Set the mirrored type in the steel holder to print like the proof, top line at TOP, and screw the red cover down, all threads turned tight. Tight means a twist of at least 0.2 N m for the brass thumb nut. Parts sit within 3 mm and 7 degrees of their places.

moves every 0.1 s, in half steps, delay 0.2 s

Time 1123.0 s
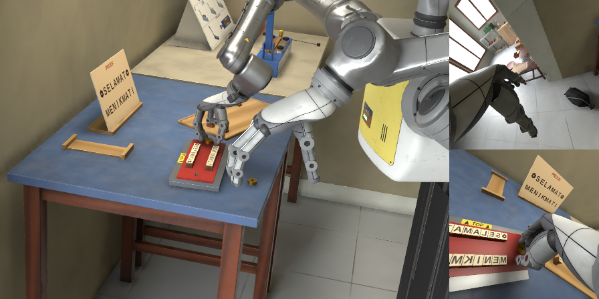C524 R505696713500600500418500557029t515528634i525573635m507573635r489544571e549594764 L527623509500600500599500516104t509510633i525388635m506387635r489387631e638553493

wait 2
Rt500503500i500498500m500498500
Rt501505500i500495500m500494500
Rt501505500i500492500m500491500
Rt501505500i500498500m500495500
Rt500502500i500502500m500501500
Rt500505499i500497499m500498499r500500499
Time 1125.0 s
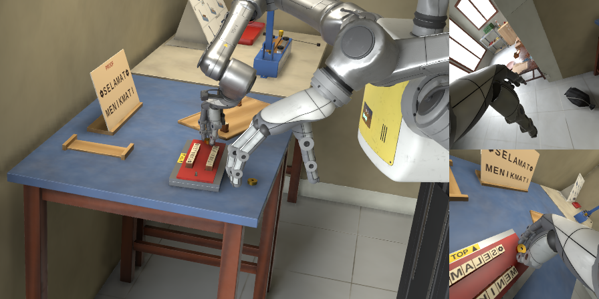C524 R505696712500600499483501599016t516534634i526568635m507565635r489545562e533602756 L527623509500600500599500516104t509510633i525388635m506387635r489387631e638552493

R502500500500616500500t501517495r500501499
R502500500500616500500t501517495
R502498502500616500500t501516495
R502498502500616500500t501517495
R502500502498618500500t501517495e529508520
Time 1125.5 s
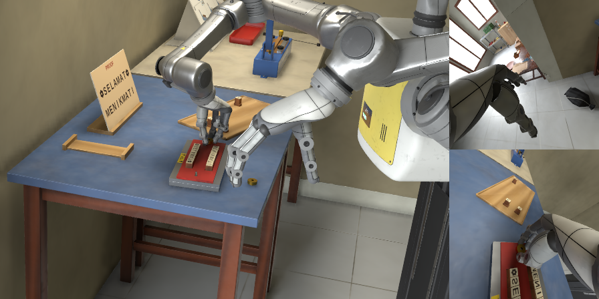C524 R504696712500600500577500563016t516534634i526567635m507565634r489546560e530609754 L527623509500600500599500516104t509510633i525388635m506387635r489387631e638552494

R502500502498618500500t501517495i498492498
R502498502500616502500t501517495
R503498505500616502500t501517495
R503498505498618502500t501518495
R504498503498618502500t501518495
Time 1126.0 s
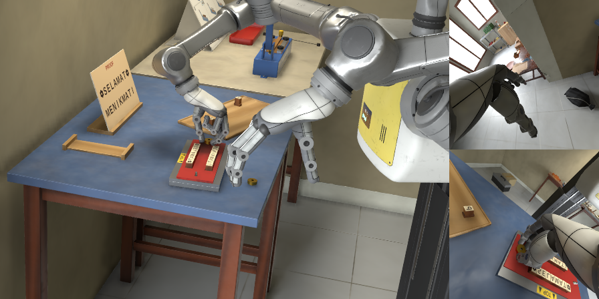C524 R504696712500600501593500464016t516533634i526567635m507564634r489546560e540610761 L527623509500600500599500516104t509510633i525388635m506387635r489387631e638553494

R504500503498618502500t501518494
R505500503500616502500t501518494
R505498503500616502500t501518494
R505498503500618502500t501518495
R505498503500610502500t501518495
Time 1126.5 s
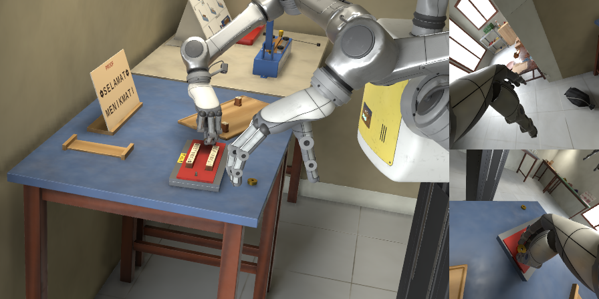C524 R504696713501600501514501401016t516534634i526567635m507564634r489546560e560601770 L527623509500600500599500516104t509510633i525388635m506387635r489387631e638553494

R506498501500584502500t501517494
R506498501499554504500t501517494
R506498499500524502500t501516494
R504498499500508502500t501516495
Rt501516495i498491497
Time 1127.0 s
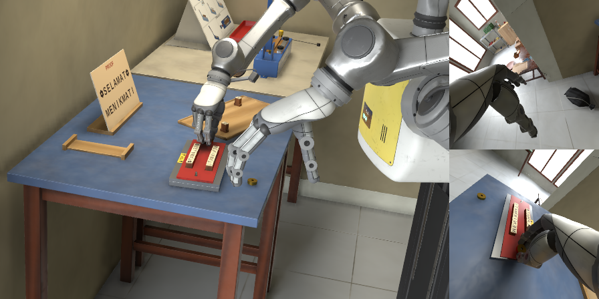C524 R504696713501600500451500413016t516535634i526568636m507565635r489546560e571593772 L527623509500600500599500516104t509510633i525388635m506387635r489387631e638553493

Rt501516495
Rt500511497i499494498m500497499
Rt500503500i500499500m500499500
Rt500499500i500501500m500501500
hold
Ri500501500m500501500
Rt500500499i500501500m500501500
Rt500497500i500504500m500504500
Rt499496500i500504500m500506500
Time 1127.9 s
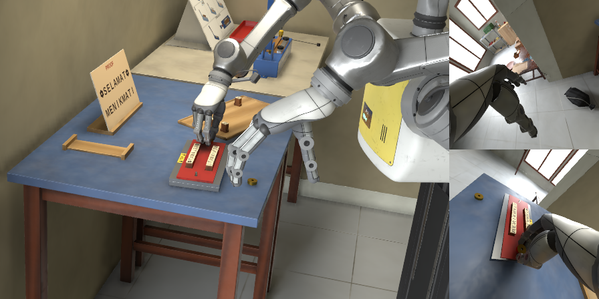C524 R504696713500600500450500413020t516532634i526569636m507567635r489546560e571593772 L527623509500600500599500516104t509510633i525388635m506387635r489387631e638553493

hold
Rt500499500r500499503
R502498500500492500500r500499506
R502498500500470500500t500499500r500499506
R502496500500444500500r500499506
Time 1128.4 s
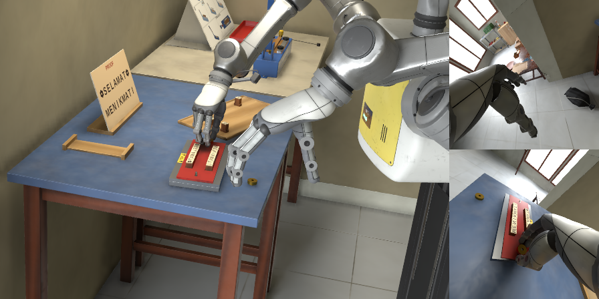C524 R504696713500600500452500412028t515529634i526573636m507573635r489545563e571593772 L527623509500600500599500516104t509510633i525388635m506387635r489387631e638553493

R500494500500416500500r500499505e454534495
R500494498500394500500r500499504
R498496498502384500500
R500498498502382500500e414546472
R500496498502382498500
